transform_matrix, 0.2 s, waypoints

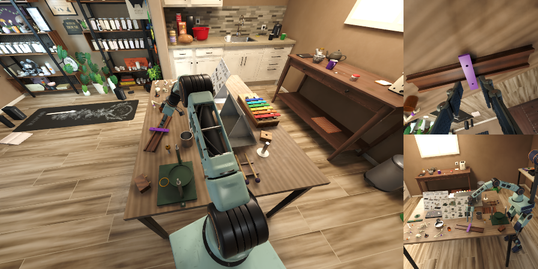R 742 49 898, 27 42 -87, -84 54 -1, 39. Base. Camera -6 101 1493, 64 -29 -71, -42 -91 0
matrix: -0.462 -0.844 0.271 0.742 -0.735 0.536 0.416 0.049 -0.496 -0.008 -0.868 0.898; gripper: 0.039
base: 0.000 0.000 0.000

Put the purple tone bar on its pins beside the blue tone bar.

matrix: -0.467 -0.840 0.276 0.742 -0.731 0.543 0.415 0.049 -0.498 -0.008 -0.867 0.899
